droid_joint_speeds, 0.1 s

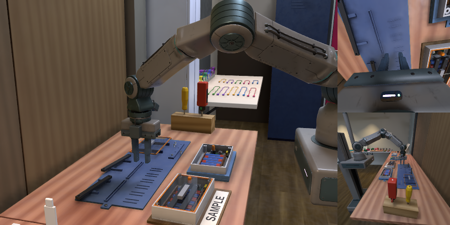R joints -34 63 -52 89 56 58 65, 630 21 70, -2 -1 -100, -99 16 2, 27. Torso joints 590. Base. Camera 326 1020 470, 21 -95 -24, -98 -21 0

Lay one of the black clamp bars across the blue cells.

[0.07, 0.33, 0.01, -0.90, -0.10, 0.37, 0.76, 0.76, 0.000, 0.000, 0.000, 0.00]
